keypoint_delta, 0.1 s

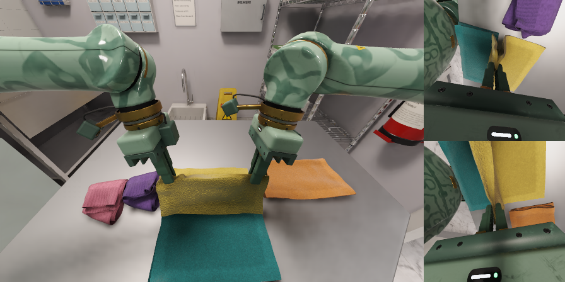R 93 253 185, -16 96 -22, 0 22 98, 7. L -91 248 183, 18 97 -19, 0 19 98, 5. Base. Head 0 40. Camera 1222, 0 64 77, 100 0 0

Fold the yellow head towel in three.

R501514534498493485498495475 L496513532505497481505496490 B500500500
